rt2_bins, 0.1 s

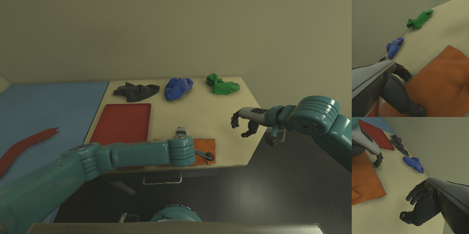R 423 -243 912, 0 0 -100, 91 42 0, 30, tips 15 24 124, 21 69 125, 4 69 125. L 404 -27 819, 2 0 -100, -100 -2 -2, 80, tips 15 1 124, 21 -95 125, 4 -94 125. Base. Head 0 52. Camera 155 0 1328, 62 0 -78, 0 -100 0

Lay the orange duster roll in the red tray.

0 128 128 128 128 128 128 174 128 128 128 128 128 128 128 128 128 128 128 127 128 128 128 44 128 128 128 128 128 128 128 128 128 128 128 128 128 128
